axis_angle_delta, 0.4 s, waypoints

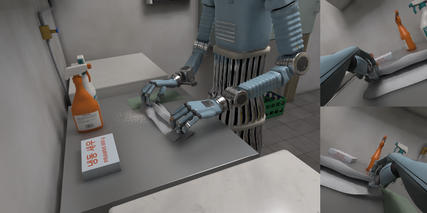R 501 62 39, 46 30 -84, 86 7 50, 1, tips 16 75 126, 24 91 127, 6 93 127, -11 93 123, -28 95 107. L 464 282 39, 53 -14 -84, -84 -22 -49, 0, tips 15 -78 127, 25 -93 127, 7 -96 128, -11 -94 123, -28 -96 107. Camera 708 889 479, -25 -84 -47, -94 33 -8

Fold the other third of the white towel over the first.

right position: -0.3 -0.1 0.0; rotation: -1.00 -0.09 -0.02 0.5; gripper: 5.4; thumb: 0.0 -2.4 0.2; index: 0.0 3.3 0.1; middle: 0.0 3.0 0.0; ring: 0.0 3.1 -0.1; little: 0.1 3.2 -0.1
left position: -0.3 -0.1 0.0; rotation: 0.91 0.40 -0.01 0.6; gripper: 5.4; thumb: 0.1 2.5 0.2; index: -0.1 -3.2 0.1; middle: 0.0 -2.9 -0.1; ring: 0.0 -3.2 -0.1; little: 0.1 -3.0 0.0
